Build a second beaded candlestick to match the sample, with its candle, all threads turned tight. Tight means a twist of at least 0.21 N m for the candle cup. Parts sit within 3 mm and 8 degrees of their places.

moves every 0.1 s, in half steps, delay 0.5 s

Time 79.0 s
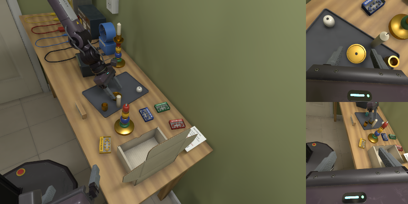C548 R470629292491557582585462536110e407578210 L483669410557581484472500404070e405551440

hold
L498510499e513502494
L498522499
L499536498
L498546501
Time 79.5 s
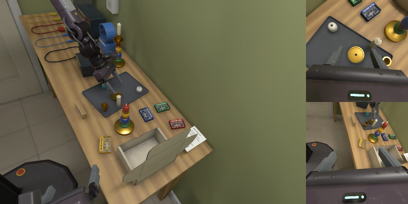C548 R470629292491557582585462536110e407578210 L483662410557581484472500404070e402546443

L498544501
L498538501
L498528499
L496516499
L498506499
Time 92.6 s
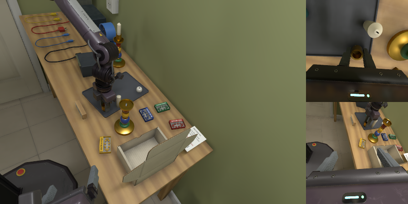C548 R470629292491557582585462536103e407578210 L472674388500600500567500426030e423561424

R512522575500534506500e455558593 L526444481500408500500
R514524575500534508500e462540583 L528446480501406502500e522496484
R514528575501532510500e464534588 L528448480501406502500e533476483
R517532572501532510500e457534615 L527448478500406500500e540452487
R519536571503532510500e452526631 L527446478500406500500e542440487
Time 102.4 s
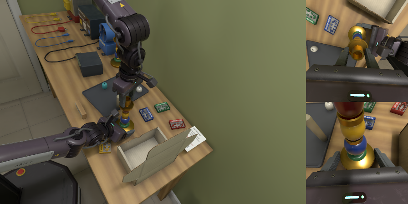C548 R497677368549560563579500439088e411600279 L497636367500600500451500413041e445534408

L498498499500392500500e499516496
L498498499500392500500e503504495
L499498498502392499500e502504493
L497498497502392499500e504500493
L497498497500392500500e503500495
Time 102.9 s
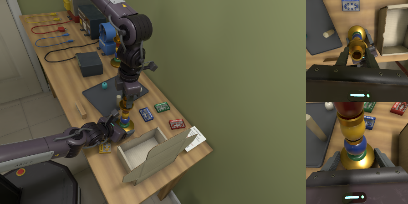C548 R497677368549560563579500439088e411600279 L497636367500600500549500413041e442542410

L499498498500392500500e501502496
L498498501500392500500e505496495
L498498499500392500500e503500495
L497498497500392500500e503500495
L497500497500392500500e503500495
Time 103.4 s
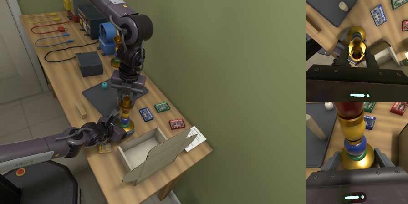C548 R497677368549560563579500439088e411600279 L497636367500600500600500497041e442544410

L499496498500392500500e503496495
L498498499500392500500
L498498499500394500500e499514496
L498500499500400500500
L498498499500438500500
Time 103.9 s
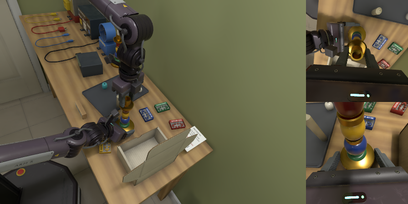C548 R497677368549560563579500439088e411600279 L497636367500600500554500584041e442543410

L498498499500478500500
hold
hold
hold
hold
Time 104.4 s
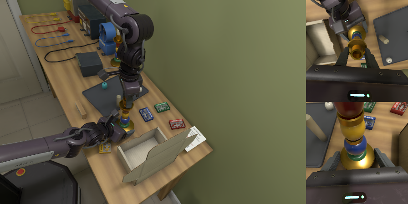C548 R497677368549560563579500439088e411600279 L497636367500600500458500591041e441546410

hold
L496498499
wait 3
L497498497500500500483
hold
hold
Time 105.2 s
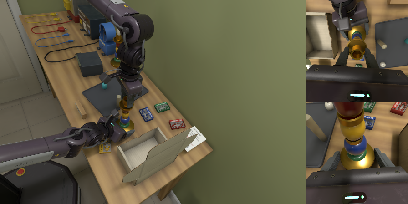C548 R497677368549560563579500439088e411600279 L497636367500600500450500587041e441546410

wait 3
L498500499500524500500
L498500499500568500500
L498500499500598500500
L498500499500608500500e511474493
L498500499500608500500
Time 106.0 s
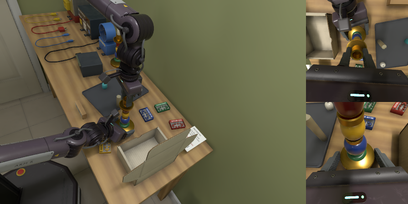C548 R497677368549560563579500439088e411600279 L497636367500600500450500587030e441546410

L498500499500608500500
L498500499500608500500
L498500499500608500500e508474492
L498500499500608500500
L497500497500608500500
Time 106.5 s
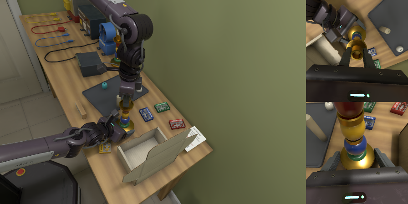C548 R497677368549560563579500439088e411600279 L496636367500600500512500599030e442542410

L497500497500608500500e507470488
L497500497500608500500
L497500497500608500500
L497500497500608500500
L497500497500608500500
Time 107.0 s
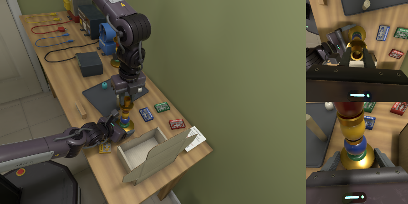C548 R497677368549560563579500439088e411600279 L497636367500600500591500541030e444536408

L495500497500608500500
L495500497500608500500
L496500499500608500500e503496495
L496500499500608500500e501504498
L496500499500608500500e502502493
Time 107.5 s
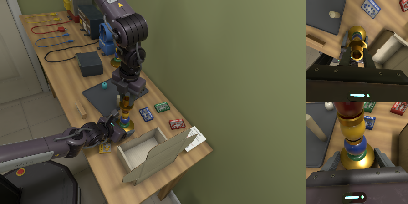C548 R497677368549560563579499439088e411600279 L497636367500600500582500443030e446528406

L496500499500608500500e501506498
L496500499500608500500e500512500
L496500499500608500500e501508496
L496500499500608500500e502502493
L496500499500608500500e501504498
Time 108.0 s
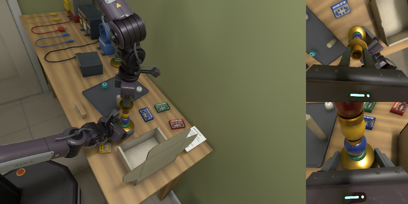C548 R497677368549560563579499439088e411600279 L497636367500600500493500400030e447524404

L496500501500608500500e501506496
L496500501500608500500e502500493
L498500501500606500500
L498500501500582500500
L498500501500540500500
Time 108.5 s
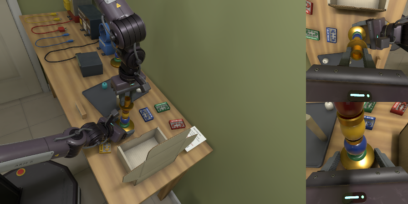C548 R497677368549560563579499439088e411600279 L497636366500600500411500454030e447524404

hold
hold
L498500501500498500511
hold
hold
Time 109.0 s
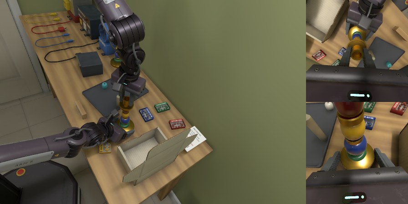C548 R497677368549560563579500439088e412600279 L497636366500600500411500546030e447521402

hold
hold
hold
L497498497500494500500
L497498497500456500500
L499498496502414499500
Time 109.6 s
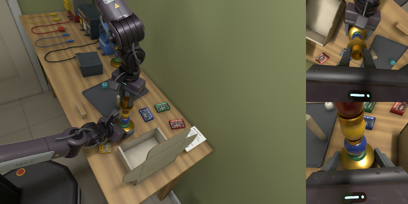C548 R497677368549560563579500439088e412600279 L497636367500600500413500550036e447521402

L499498498502394499500
L498498501500392500500
L498498499500392500500
L498500499500392500500
L497500497500392500500
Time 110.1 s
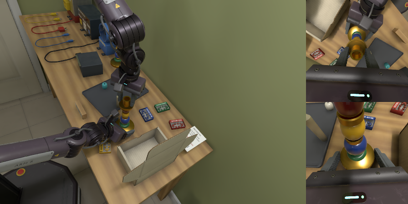C548 R497677368549560563579500439088e411600279 L496636367500600500404500528041e447522403

L498498499500392500500
L498498499502394499500
L499498498502394499500
L499498498500392500500
L498498499500392500500
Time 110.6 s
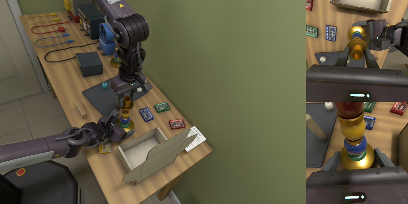C548 R497677368549560563579500439088e411600279 L497636367500600500427500432041e445531407

L497500497502392499500e497522497
L497500497502392499500
L497498497500392500500
L498498499500392500500e499506498
L498498499500394500500
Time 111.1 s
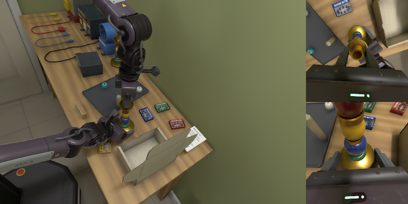C548 R497677368549560563579500439088e411600279 L497636367500600500520500402041e443539409

L499496498502394499500e501500496
L498500499502392499500e501500496
L499498498500392500500e503496495
L498500499500392500500e503500495
L499498498500392500500e503498495
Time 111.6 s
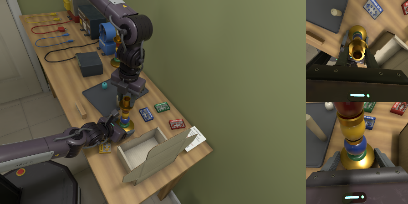C548 R497677368549560563579500439088e411600279 L496636367500600500594500466041e442543410

L498498499500392500500e503502495
L498498499500392500500e505498495
L498500499500392500500
L499498498500392500500e501502496
L498498499500392500500
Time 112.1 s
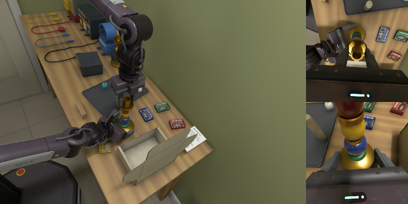C548 R497677368549560563579500439088e411600279 L496636367500600500578500563041e442543410

L497498497500400500500
L496500499500436500500
hold
hold
hold
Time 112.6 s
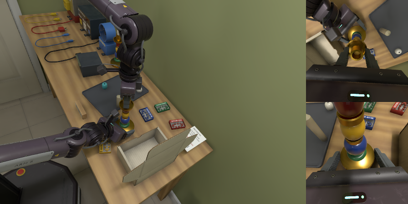C548 R497677368549560563579500439088e411600279 L497636367500600500486500599041e442544410

L498498499500500500483
hold
hold
hold
hold
L498500499
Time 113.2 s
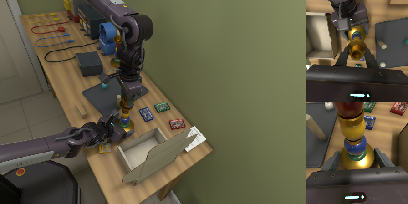C548 R497677368549560563579500439088e412600279 L496636367500600500450500586041e441547410

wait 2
L498500499500526500500
L498500499500568500500e509480495
L498500499502598499500
L498500499502608499500
L498500499500608500500
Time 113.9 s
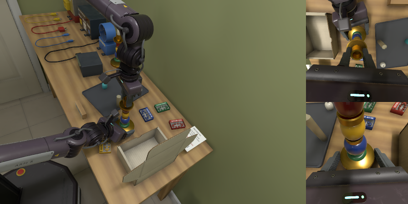C548 R497677368549560563579500439088e412600279 L497636367500600500450500586030e441547410

L498500499500608500500
L498500499500608500500e511472489
L498500499500608500500
L498500499500608500500
L498500499500608500500
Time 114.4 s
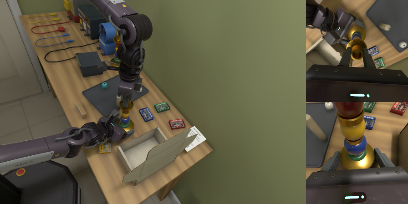C548 R497677368549560563579500439088e411600279 L497636367500600500523500597030e442542410

L498500499500608500500e507474488
L498500499500608500500
L498500499500608500500
L498500499500608500500e512472482
L498500499500608500500
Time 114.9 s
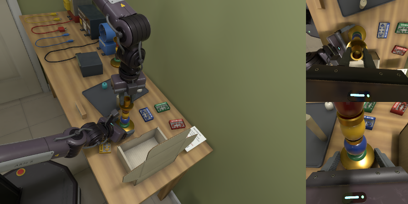C548 R497677368549560563579500439088e412600279 L497636367500600500595500531030e444535408

L498500499500608500500e507484486
L498500499499608498500
L496500499499608498500e502498491
L496500499500608500500e502504499
L498500499500606500500e502506499
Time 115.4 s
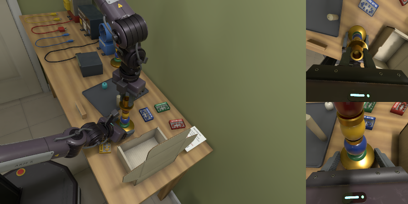C548 R497677368549560563579500439088e411600279 L497636367500600500576500435030e446527405

L496500499500608500500e501504498
L496500499500608500500e501504498
L496500499500608500500e501504498
L498500499500608500500e502506499
L496500499500608500500e501504498
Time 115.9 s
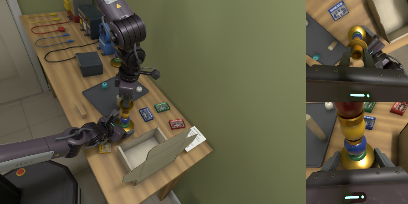C548 R497677368549560563579500439088e412600279 L497636367500600500483500401030e447524403

L496500499500606500500e501504498
L498500499500608500500
L498500499500608500500
L498500499500582500500
L498500499500540500500
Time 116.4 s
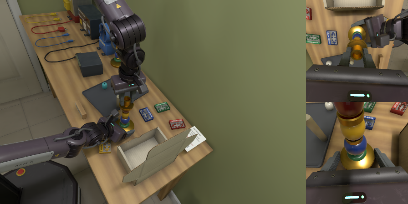C548 R497677368549560563579499439088e411600279 L497636367500600500407500464030e447524403

hold
hold
L498500499500498500511
hold
hold
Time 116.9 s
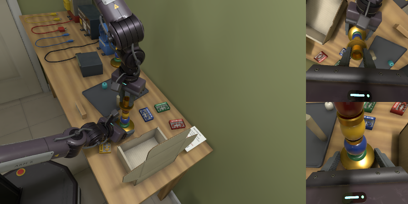C548 R497677368549560563579500439088e411600279 L497636367500600500412500548030e448520401

hold
L500498500500492500500
L499498498500454500500
L498498499500412500500
L498498499500394500500
L498498499502392499500
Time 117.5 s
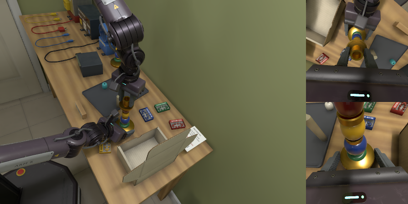C548 R497677368549560563579500439088e411600279 L496637367500600500414500550041e448520401

L498498499502394499500
L498498499500392500500
L498498499500392500500
L498500499500392500500
L498500499500392500500
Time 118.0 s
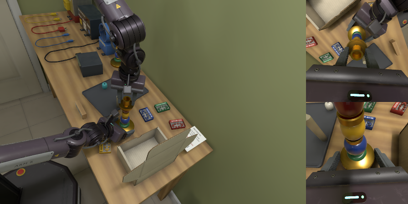C548 R497677368549560563579500439088e411600279 L497636367500600500400500497041e447524404

L497498497500392500500
L499498498502394499500
L499498498502394499500
L497498497500392500500
L497500497500392500500
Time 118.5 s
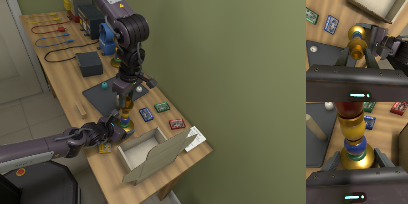C548 R497677368549560563579500439088e411600279 L497636367500600500451500413041e445533408

L498500499500392500500
L498498499500392500500e499512496
L498498499502392499500e504498493
L499498498502394499500
L499498498500394500500e503502495
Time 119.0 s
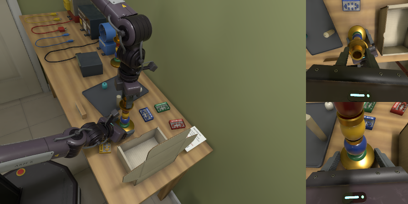C548 R497677368549560563579500439088e411600279 L497636367500600500549500413041e443541410

L498498499500392500500e505494495
L498498499500392500500e503498495
L498498499500392500500e503500495
L498500499500392500500e503502495
L499498496500392500500e504502493
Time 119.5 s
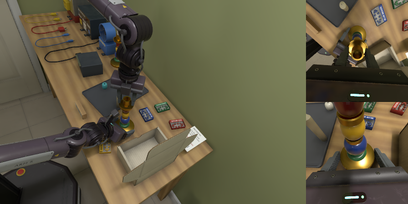C548 R497677368549560563579500439088e411600279 L497636367500600500600500496041e442544410

L498498499500392500500e501504496
L498498499500392500500
L498500499500392500500
L498500499500400500500
L498498499500438500500
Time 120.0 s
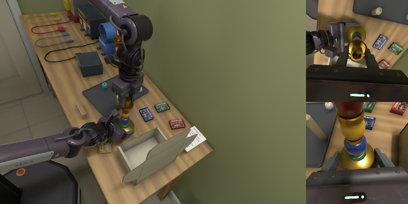C548 R497677368549560563579500439088e411600279 L497636367500600500554500584041e442544410

hold
hold
L498498499500500500500
hold
L499498498502500499483
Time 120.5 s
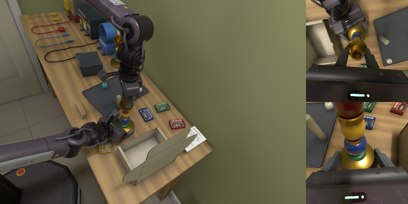C548 R497677368549560563579500439088e411600279 L497637367500600500458500591041e441548410

hold
L497498497500500500500
hold
L498500499
hold
L498500501500508500500e504492499
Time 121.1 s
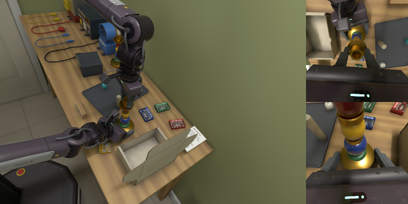C548 R497677368549560563579500439088e412600279 L497636367500600500450500587041e440549409

L498500499500546500500e509484495
L498500499500586500500e510468497
L498500499500604500500
L498500499500608500500e509468495
L498500499500608500500
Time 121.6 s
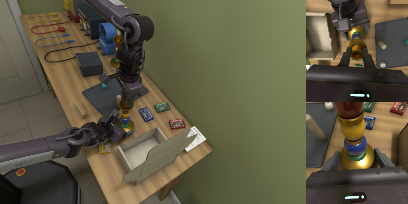C548 R497677368549560563579500439088e412600279 L497636367500600500451500587030e440549409

L498500499500608500500
L498500499500608500500
L498500499500608500500e510474489
L498500499500608500500
L498500499500608500500
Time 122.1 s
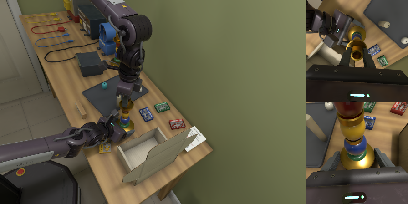C548 R497677368549560563579500439088e411600279 L497636367500600500532500595030e443541409

L497500497500608500500
L497500497500608500500
L497500497500608500500
L497500497500608500500
L497500497500608500500
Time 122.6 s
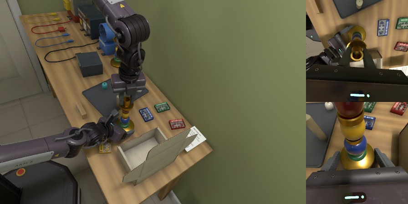C548 R497677368549560563579500439088e411600279 L497636367500600500598500522030e445534408

L495500497500608500500
L496500499500608500500e504492491
L496500499500608500500e501504496
L496500499500608500500e501506498
L496500499500608500500e501506498
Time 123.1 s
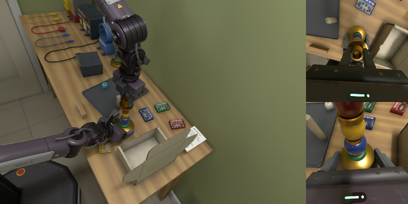C548 R497677368549560563579500439088e411600279 L497636367500600500569500427030e446527405

L496500499500608500500e501506498
L496500499500608500500e502504499
L496500499500608500500e501506498
L496500499500608500500e501506496
L496500501500608500500e502502491
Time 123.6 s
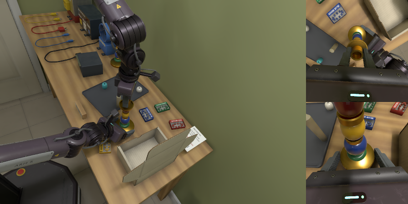C548 R497677368549560563579499439088e411600279 L497637367500600500473500404030e447524404

L496500501500608500500e502500493
L496500501502606499500e504498491
L496500501502600499500
L498500501500562500500
L498500501500522500500
